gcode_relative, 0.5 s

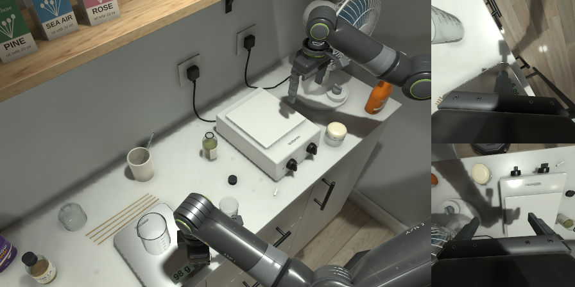R 604 85 191, 0 0 -100, 0 100 0, 110. L 479 593 38, 0 0 -100, -81 59 0, 0. Camera 196 775 868, 49 -41 -77, -66 -75 -1

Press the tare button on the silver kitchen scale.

T2 G91 G1 X-0.3 Y-0.3 Z-8.7 A0.0 B0.0 C0.0 S1.2
